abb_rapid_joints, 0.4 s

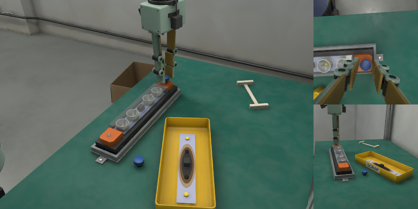R joints 44 42 114 0 23 -122, 527 -490 92, 0 0 -100, 98 -22 0, 35. Torso joints 166. Camera -242 -914 578, 70 42 -57, 49 -87 -4
MoveAbsJ [44.5,42.4,114.4,-0.5,23.4,-121.6], vmax, fine, tool0;
g_MoveTo 34.9;
Set_torso [166.3];

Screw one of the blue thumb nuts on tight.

MoveAbsJ [44.5,42.4,114.4,-0.5,23.4,-121.2], vmax, fine, tool0;
g_MoveTo 18.8;
